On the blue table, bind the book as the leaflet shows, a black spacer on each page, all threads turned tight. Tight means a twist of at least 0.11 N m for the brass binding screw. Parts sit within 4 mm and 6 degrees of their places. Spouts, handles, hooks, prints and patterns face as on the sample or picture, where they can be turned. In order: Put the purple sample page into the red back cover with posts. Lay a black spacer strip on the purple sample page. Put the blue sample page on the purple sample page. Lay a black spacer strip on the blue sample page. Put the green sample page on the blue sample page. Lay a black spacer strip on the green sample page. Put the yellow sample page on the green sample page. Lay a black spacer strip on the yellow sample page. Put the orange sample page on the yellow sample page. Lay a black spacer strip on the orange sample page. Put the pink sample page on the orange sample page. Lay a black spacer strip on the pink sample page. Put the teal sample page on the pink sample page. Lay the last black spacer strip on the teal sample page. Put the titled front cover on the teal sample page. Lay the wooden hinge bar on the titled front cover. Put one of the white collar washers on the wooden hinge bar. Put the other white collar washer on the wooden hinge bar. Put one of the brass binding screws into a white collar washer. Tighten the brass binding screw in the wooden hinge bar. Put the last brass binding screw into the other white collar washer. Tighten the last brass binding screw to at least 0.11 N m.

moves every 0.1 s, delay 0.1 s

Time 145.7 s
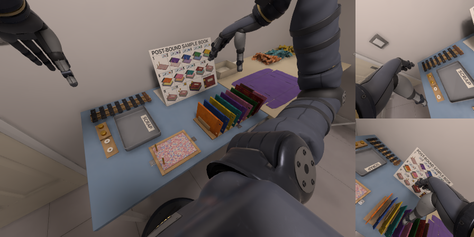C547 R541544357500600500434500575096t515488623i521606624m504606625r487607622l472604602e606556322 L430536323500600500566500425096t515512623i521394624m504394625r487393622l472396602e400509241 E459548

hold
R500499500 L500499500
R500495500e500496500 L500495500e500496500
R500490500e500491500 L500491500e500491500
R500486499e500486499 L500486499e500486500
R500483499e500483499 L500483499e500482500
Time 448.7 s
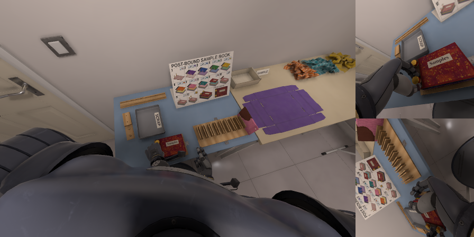C562 R528652284463497593537591518016t515532625i524562625m507563626r491540566l479539559e608612222 L476665282500600500548500412019t515471624i524438625m506437625r490460564l479460558e416617222 E513563

L500500500500521500500t501489497i499506499m500506498r500500497l501499498
L500499500500536500500l501499498e452485530
L500499500500548499500r500500497l500499498
L499500501500554499500
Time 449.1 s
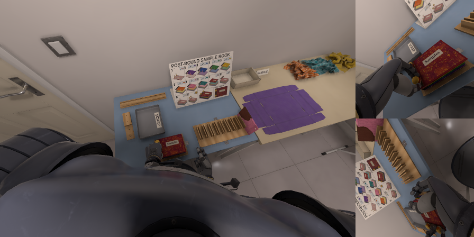C562 R528652284463497593537591518016t515532625i524562625m507563626r491540566l479539559e608612223 L476665282500600500512500401018t516471624i524438626m506437625r491460561l479459555e405614228 E513563

L500500500500556499500r500500497l500500498
L500500500500556500500e457460565
L500500500500556500500t499489497r499499498l500499498
L500500500499554499500
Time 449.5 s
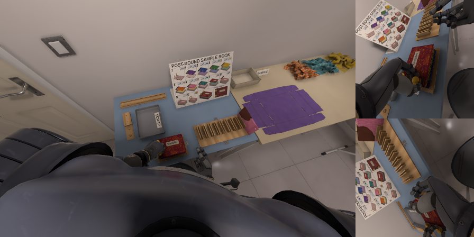C562 R528652284463497593538591518016t515532625i524562625m507563626r491540566l479539559e608612222 L476665282499600500435500424018t516471624i524438626m506438625r491460558l479459553e383600252 E513563

L500500500499549499500
L500500500500545499500t499489497r500499499l500500499
L500499501500543499500
L500499501499542500500
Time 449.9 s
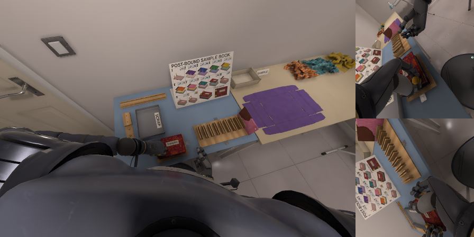C562 R528653284463497593538591518016t515532625i524562625m507563626r491540566l479539559e608612222 L476665282500600500401500485018t516471624i524438626m506438625r490458557l478458551e378587275 E513563

L500500501499541500500t499489497r500498499
L501500501500543500500
L501500501500545500500
L501500501500548500500
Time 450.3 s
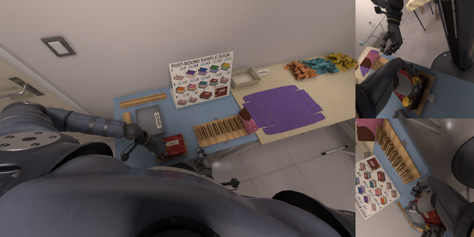C562 R528652284463497593538591518016t515532625i524562625m507563626r491540566l479539559e608612222 L476665282500600501411500545018t516471624i524438626m506438625r490457556l478458551e384581294 E513563

L501500501499552500500
L501500500499556500500
L501499500500557500500
L502499500500557500500
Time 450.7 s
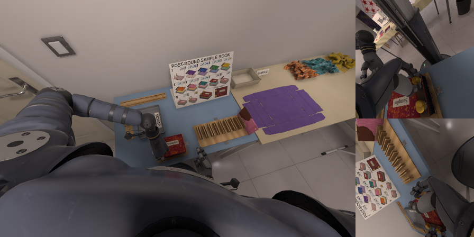C562 R528653284463497593538591518016t515532625i524562625m507563626r491540566l479539559e608612222 L475665282501600500467500595018t516471624i524438626m506438625r490457556l478458551e398583309 E513563

L502500500500557501500e557505531
L502499500500557501500
L501499500500557501500t498489497
L501499500501557500500
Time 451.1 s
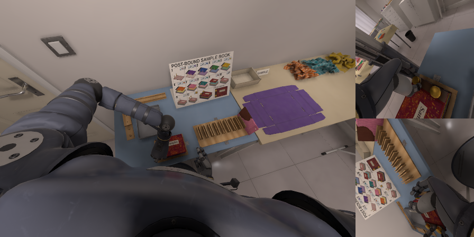C562 R528652284463497593537591518016t515532625i524562625m507563626r491540566l479539559e608612222 L475665282501600499548500588018t516471624i524438626m506438625r490457556l478458551e420585321 E513563

L501499500501558500500
L501499499501558501500e556497509
L501499500501557501500
L501499500500551501500e535505498
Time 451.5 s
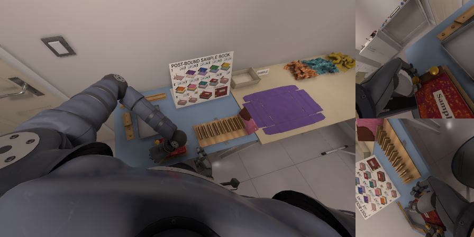C562 R528652284463497593537591518016t515532625i524562625m507563626r491540566l479539559e608612222 L475665282501600500597499523018t515471624i523439626m506438625r490457556l478458551e442585327 E513563

L501499500500539500500
L500499499501524500500
L500499500501511500500
hold
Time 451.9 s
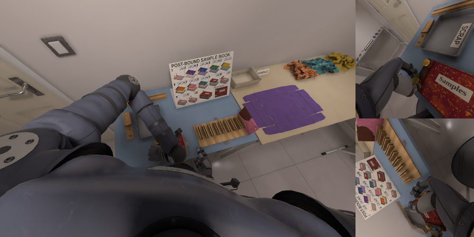C562 R528652284463497593538591518016t515532625i524562625m507563626r491540566l479539559e608612222 L476665282500600500597500474018t515471624i523439626m506438625r490457556l478458551e453585326 E513563

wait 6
Lt500495499i500503499m500503499
Lt501500500i500501500m500501500
Lt500501500i500498500m500499500
L500499500t500502500i500497500m500497500
Lt499503500i500496500m500496500
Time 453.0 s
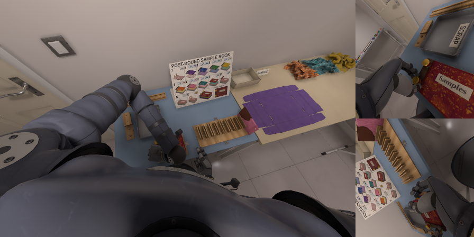C562 R528652284463497593538591518016t515532625i524562625m507563626r491540566l479539559e608612222 L476665282500600500596500473020t515472624i524438626m506437626r490457556l478458551e454585326 E513563

Lt500507500i500491500m500493500r500501502l500501501
Lt500504500i500493500r500504504l501503503
Lr500501505l501502505
Lr500501503l500501503
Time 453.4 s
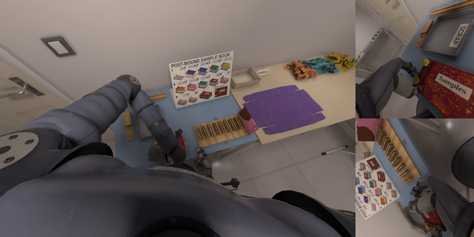C562 R528652284463497593537591518016t515532625i524562625m507563626r491540566l479539559e608612222 L476665282500600500596500473033t515478624i524429626m506430626r490458558l478460552e454585326 E513563

Lr500499504l500500502
L500500500500492500500l500500502
L500500500500476500500r500500503
L500500500500461500500l501500502
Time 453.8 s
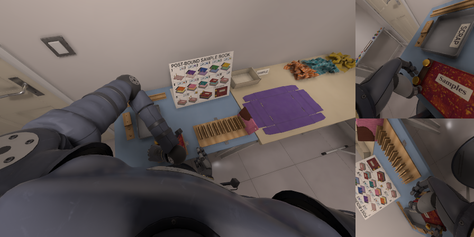C562 R528652284463497593537591518016t515532625i524562625m507563626r491540566l479539559e608612222 L476665282500600500597500478034t515478624i524428626m506429626r490459563l478461556e453585326 E513563

L500500500500451500500r500500502
L499500500500446500500r500501502l500500502
L499500500500444500500
L500500500499445499500l500500501
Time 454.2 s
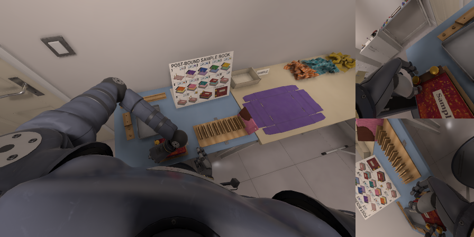C562 R528652284463497593537591518016t515532625i524562625m507563626r491540566l479539559e608612222 L476665282500600500590500544034t515478624i524428626m506429626r490459565l479461558e437588325 E513563

L500500500500445499500
L500500500500445500500
L500500499500445499500
L500500499500445499500
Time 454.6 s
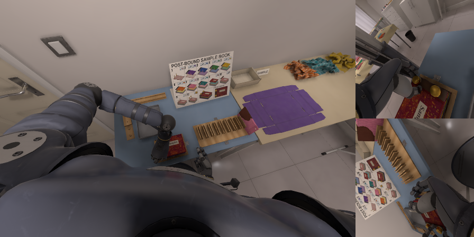C562 R528652284462497593537591518016t515532625i524562625m507563626r491540566l479539559e608612222 L476665282499600500528500596034t515478624i524428626m506429626r490460566l479461559e416588318 E513563

L499500499500445499500
L499500499500444499500e454487468
L500500499500444500500
L501500499500448499500
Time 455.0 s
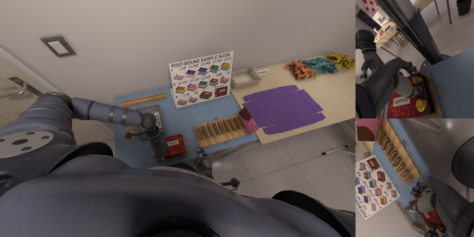C562 R528652284462497593537591518016t515532625i524562625m507563626r491540566l479539559e608612222 L476665282500600500448500585034t515478624i524428626m506429626r490460566l479461559e395584305 E513563

L501499499501454499500
L501499498501458499500
L501499498500459499500
L501500498500459499500
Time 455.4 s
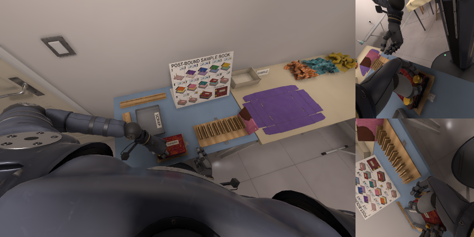C562 R528652284463497593537591518016t515532625i524562625m507563626r491540566l479539559e608612222 L475665283499600500405500530034t515478624i524428626m506429626r490460566l479461559e382582291 E513563

L501500498501459500500
L501500498501458500500
L502499499501456500500
L502499500501452500500
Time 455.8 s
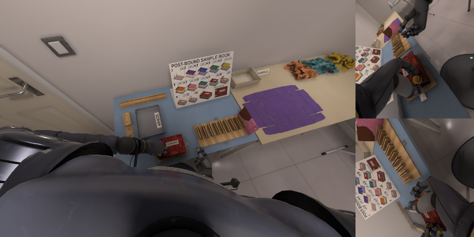C562 R528652284462497593537591518016t515532625i524562625m507563626r491540566l479539559e608612222 L475665282500600499405499470034t515478624i524428626m506429626r490460566l479461559e378587273 E513563

L502499500501447500500
L501499500501445501500e530539433
L501499499501444501500
L501499499501443501500e554538435
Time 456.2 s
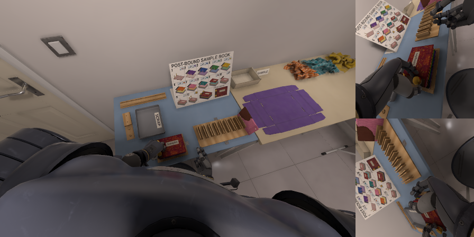C562 R528652284463497593538591518016t515532625i524562625m507563626r491540566l479539559e608612222 L476665282501600499451499413035t515478624i524428626m506428626r490460566l479461559e384601248 E513563

L501499499501443501500
L501499500500451501500
L501500499500462501500
L501500499500476501500e534510484
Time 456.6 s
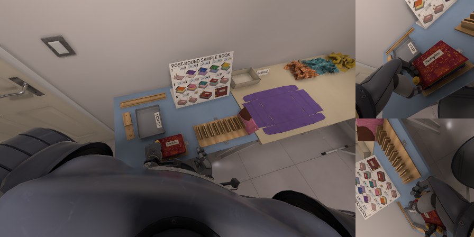C562 R528652284463497593537591518016t515532625i524562625m507563626r491540566l479539559e608612222 L475665282501600500528499404034t515478624i524428626m506428626r490460566l479461559e408614224 E513563

L501499500500490501500
hold
L500500500
hold
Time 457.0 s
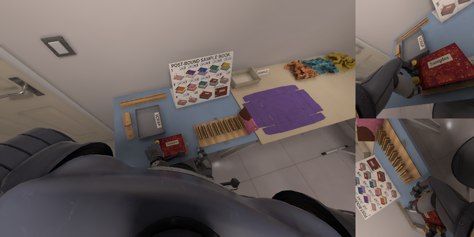C562 R528652284463497593537591518016t515532625i524562625m507563626r491540566l479539559e608612222 L476665282500600500548500412034t515478624i524428626m506428626r490460566l479461559e417617220 E513563

hold
Lt500495500i500507500m500506500
Lt500490500
Lt500495500i500507500m500506500
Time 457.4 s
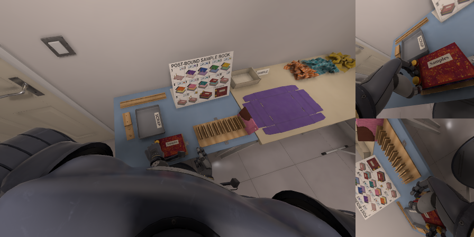C562 R528652284463497593537591518016t515532625i524562625m507563626r491540566l479539559e608612222 L476665282500600500548500412032t515477624i524430626m506430626r490460566l479461559e417617220 E513563

Li500506500m500506500
Lt501497499i500503499m500502499r500500499
Lt501492498i499503498m500502498r500500497l500500498
Lt501488497i499504498m500503498l501500497
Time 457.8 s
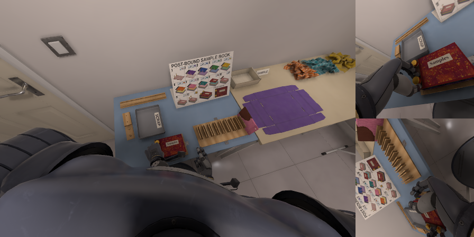C562 R528652284463497593537591518016t515532625i524562625m507563626r491540566l479539559e608612222 L476665282500600500548500412020t515472624i524437626m506437625r490460566l479461559e417617220 E513563

Lr500500497
L500499501500503500500t501489497i499505499m500504499r500500497l501499497
L500500501500517500500r500500497
L500500501500533500500r500500497l500500498
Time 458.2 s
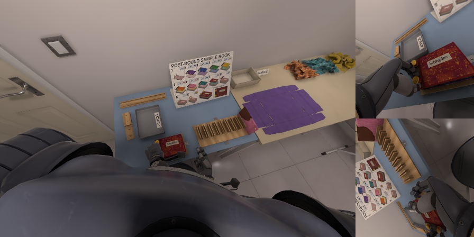C562 R528652284463497593537591518016t515532625i524562625m507563626r491540566l479539559e608612222 L476665282500600500544500410018t515470624i524438625m506437625r490460562l479460555e416617220 E513563

L499500500500545499500i499506498r500500497l500500498e442479540
L499500500500551499500
L500500501500554500500t500490497r500499498l500499498
L500499500500555500500e453463566
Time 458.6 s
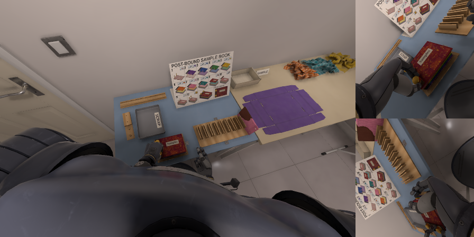C562 R528652284463497593538591518016t515532625i524562625m507563626r491540566l479539559e608612222 L476665282500600500477500403018t516470624i524438625m506437625r491460558l479460553e395609235 E513563

L500499500499555499500
L500500500499553499500i499505499r499499499l500499499
L500500500500549499500
L500499500500546499500
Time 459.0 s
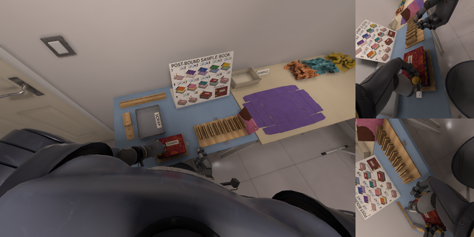C562 R528652284463497593538591518016t515532625i524562625m507563626r491540566l479539559e608612222 L476665282500600500415500448018t516470624i524438625m506437625r490459557l478459552e379593261 E513563

L500499500499544500500t499489497r500499499
L501500501499543500500
L501500501499542499500
L500499501500543499500
